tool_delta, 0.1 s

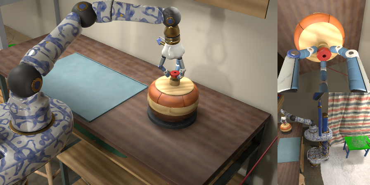R 157 707 1246, 13 99 7, 99 -13 7, 41, tips 0 -28 146, 24 14 146, -26 14 146. Base. Camera 918, 1 54 84, 100 -1 0

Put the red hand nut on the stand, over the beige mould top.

R499500499504499443512t500495500i505503500m496503500 B500500500
